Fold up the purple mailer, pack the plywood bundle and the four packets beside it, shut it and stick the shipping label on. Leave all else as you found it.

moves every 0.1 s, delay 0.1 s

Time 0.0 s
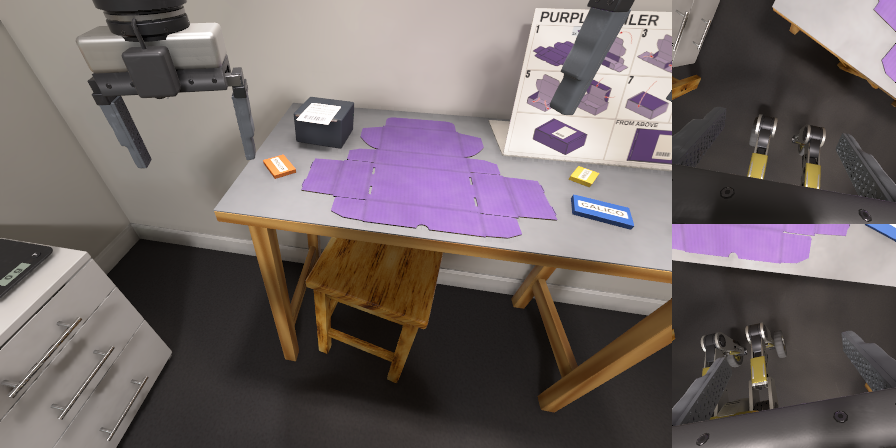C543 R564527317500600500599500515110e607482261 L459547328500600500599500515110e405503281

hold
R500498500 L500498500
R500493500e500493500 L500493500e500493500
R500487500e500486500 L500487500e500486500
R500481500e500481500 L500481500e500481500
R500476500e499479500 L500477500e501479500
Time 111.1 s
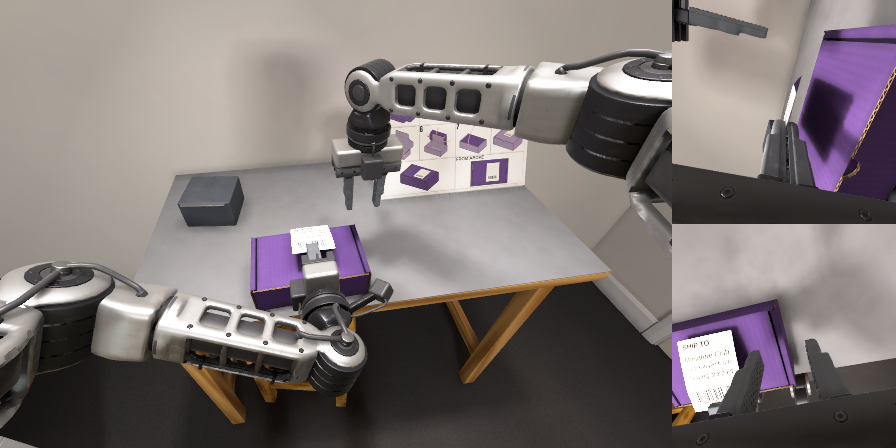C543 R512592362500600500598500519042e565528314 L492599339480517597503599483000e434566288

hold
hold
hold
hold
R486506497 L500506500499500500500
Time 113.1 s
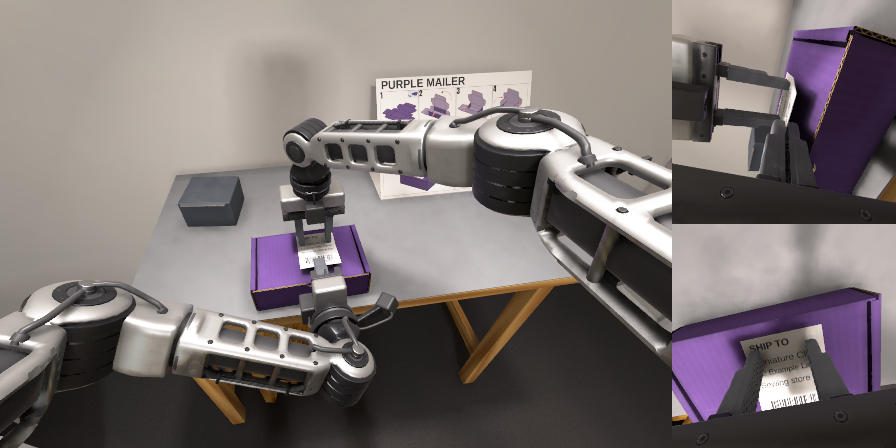C543 R489611356500600500598500519042e545539314 L492608339481520596504598480010e436570286

hold
L501500494
L503499487
L503497480
L502495477e501501500
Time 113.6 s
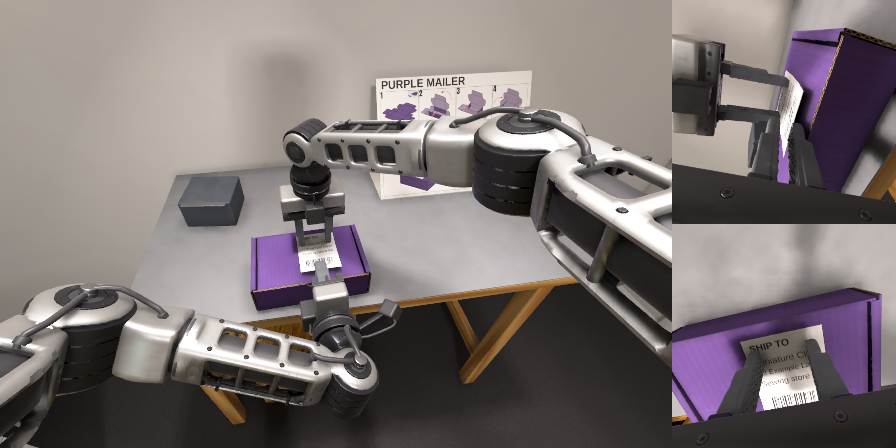C543 R489611356500600500598500519042e545539314 L493607334481521596505598480010e436571286

R501502499 L488491479
R501496498 L467486485
R502493492 L452483490500500501500
R503495484500500500500 L447482491
R504502484 L447483493e445486483
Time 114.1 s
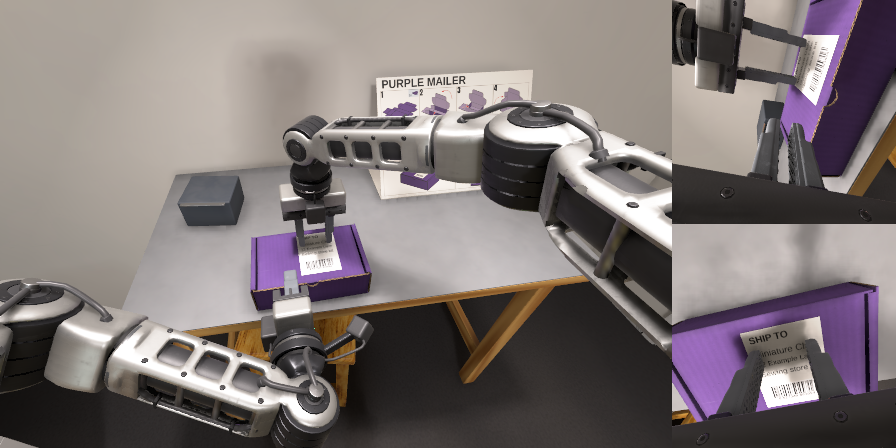C543 R490609352500600500598500519042e549537314 L475599325481521596504598479010e418565284

R502508492 L447484495e445483478
R500509498 L446487496e448478475
L445489498e450472472
R500501499 L445490499e453471466
R500495497 L445490499e457469461
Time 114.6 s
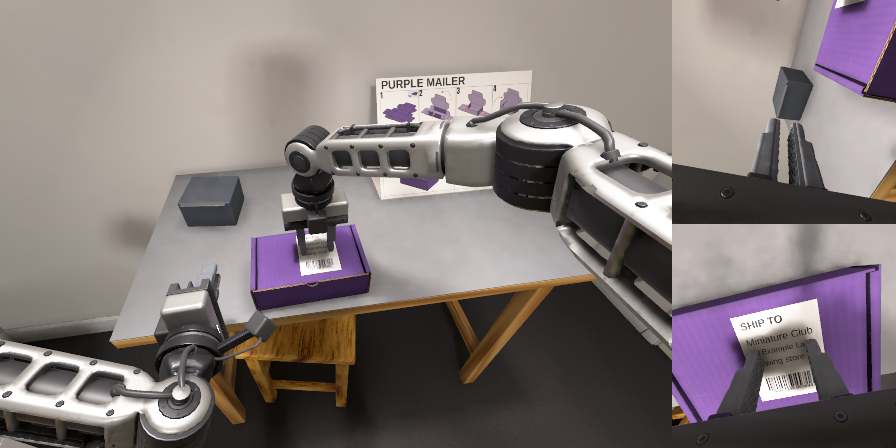C543 R490611350500600500598500519042e550538314 L445592323481521596504598480010e389553269

R502492491 L458492498
R504495484 L481495499
R504503485
R502510493 L500501501
R500510498
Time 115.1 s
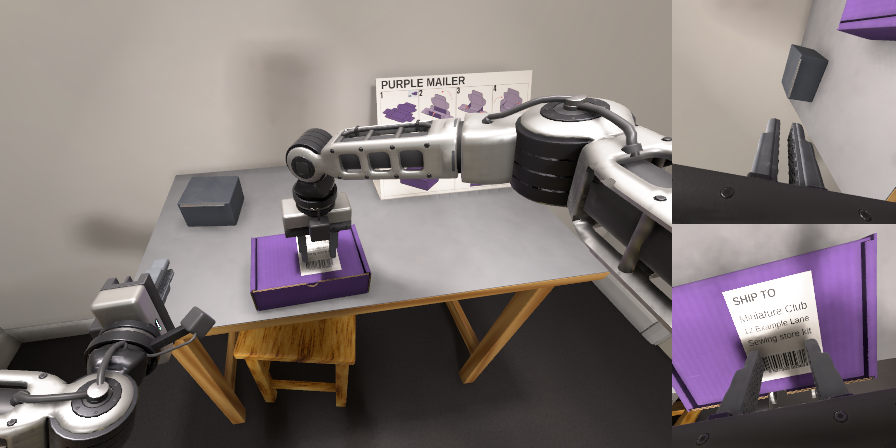C543 R491611344500600500598500519042e554537314 L434590323481521596504598480010e381546259

hold
R499500499
R499494498
R501492492e504492501
R503495484e507492501
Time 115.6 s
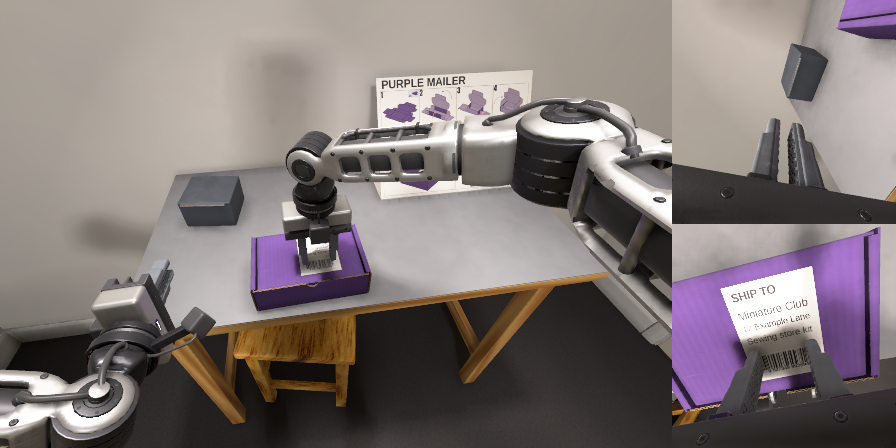C543 R491610343500600500598500519042e555535315 L434590323481521596504598480010e381546260

R503503484
R502509493
R501510498
R500505500 L500500500
hold
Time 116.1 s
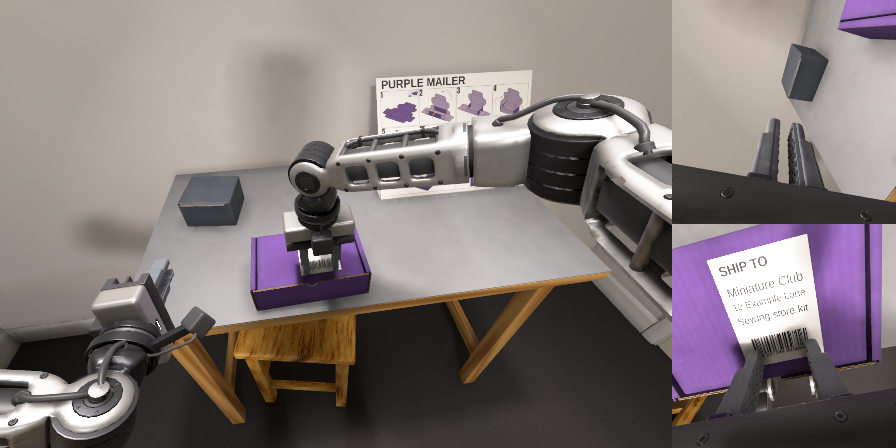C543 R492612339500600500598500519042e557536315 L434590323481521596504598480010e381546260

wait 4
L499500501
hold
hold
hold
R502481501499500500528 L500500501500500500540
R506460502 L500500501500500500540
R520456507 L500500500500500500540
R534466510e530479496
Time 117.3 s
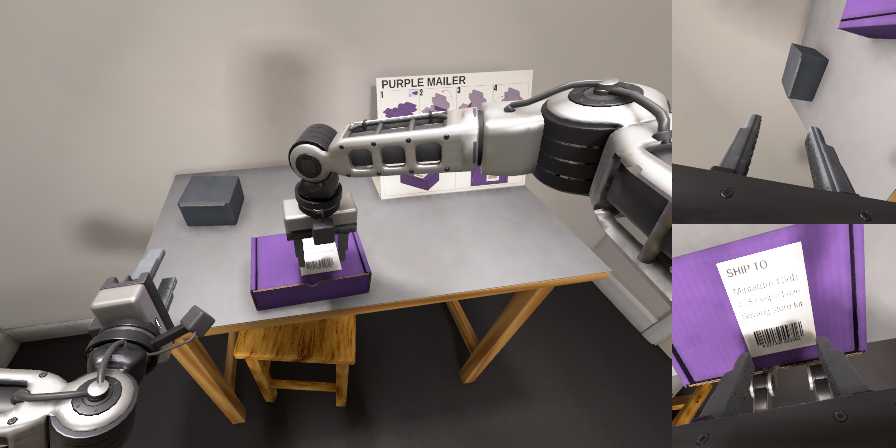C543 R495601339500600500598500519070e563529314 L434590323481521596504598480064e381546259

R543472514e535481493
R547474515
R548475515
R545477514
R527486509
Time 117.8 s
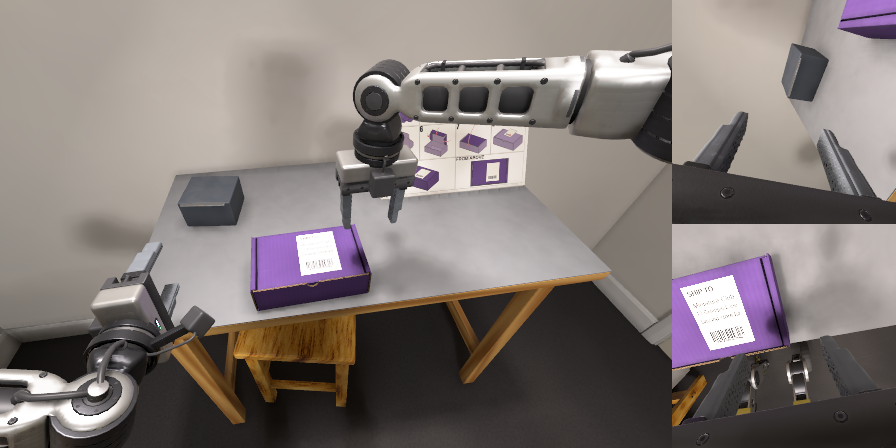C543 R519586347500600500598501519070e582522309 L434590323481521596504598480070e381546259

R509496503
hold
hold
hold
hold
L501500499
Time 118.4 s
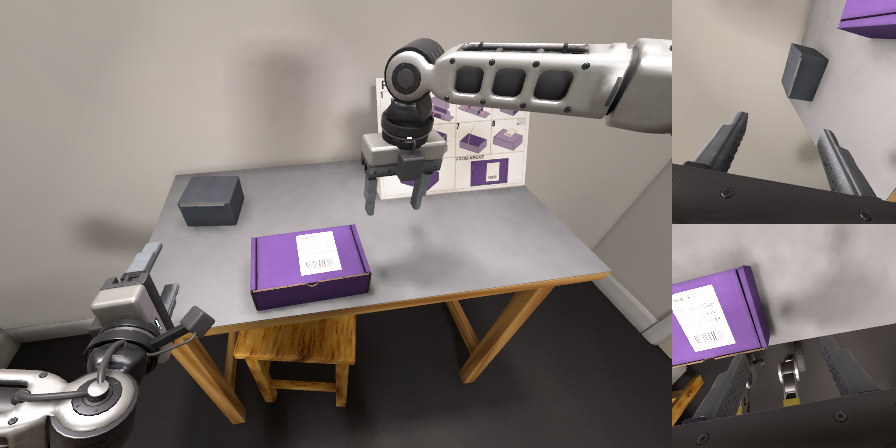C543 R524583348500600500598500519070e583522308 L434590323481521596504598480070e381546259

R499500501
hold
hold
hold
hold
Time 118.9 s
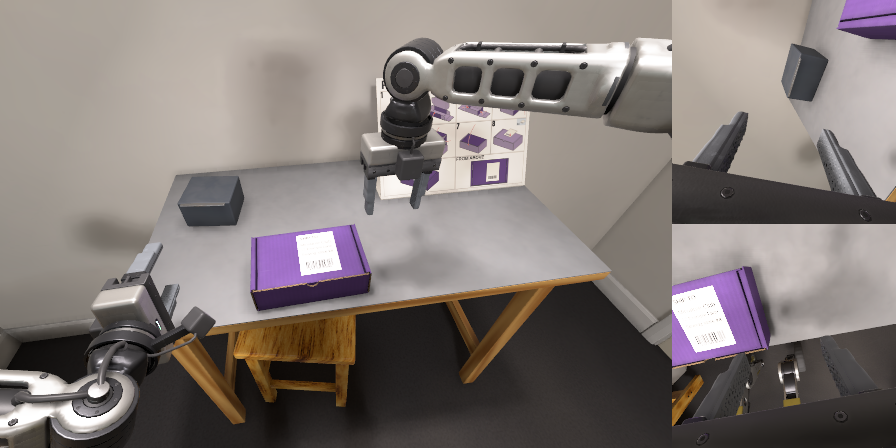C543 R523583349500600500598500519070e583522309 L434590323481521596504598480070e381546260

hold
hold
hold
hold
hold
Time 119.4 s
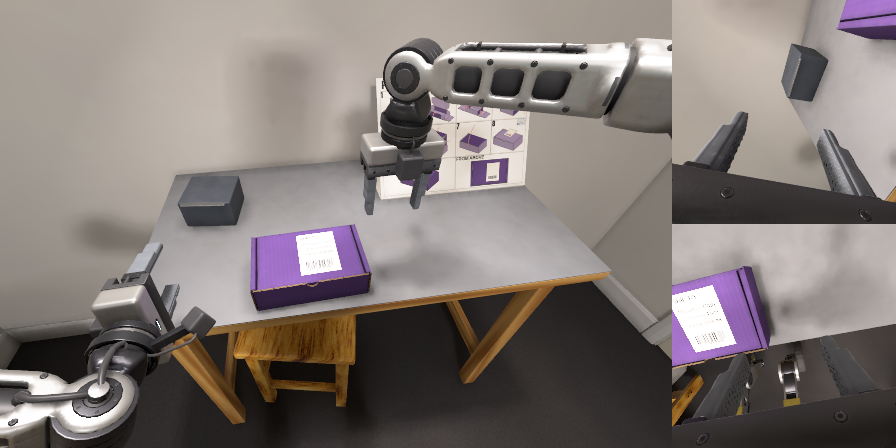C543 R523583349500600500598500519070e583522309 L434590323481521596504598480070e381546260

done
